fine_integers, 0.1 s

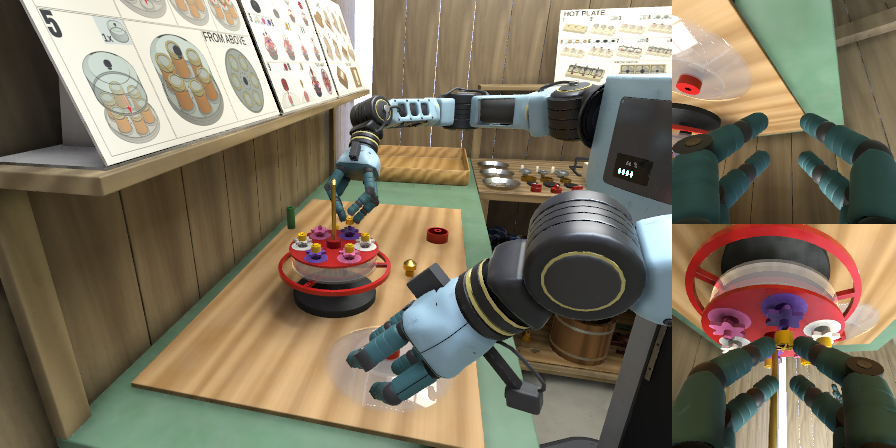R 537 -244 166, 38 56 -74, -83 56 0, 12, tips 18 -14 131, 19 15 131, -19 13 130, -19 -13 130. L 609 151 146, 43 -52 -74, 77 64 0, 24, tips 18 20 131, 19 -20 131, -19 -20 131, -19 21 131. Base. Camera 731 470 427, -22 -91 -36, -97 23 -1
53722,-24412,16605,-11558,21659,4436,1222,1839,-1361,13150,1857,1481,13138,-1857,1309,13043,-1857,-1310,13023,60907,15055,14616,10370,22102,-4040,2449,1849,2031,13064,1857,-2038,13078,-1857,-1990,13110,-1857,2071,13103,0,0,0

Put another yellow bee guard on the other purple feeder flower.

53718,-24381,16454,-11507,21686,4423,829,1839,-1191,13103,1857,1259,13054,-1857,1350,13041,-1857,-1313,13026,60925,15071,14605,10368,22100,-4041,2437,1849,1992,13070,1857,-2017,13072,-1857,-2025,13119,-1857,2083,13098,0,-1,1
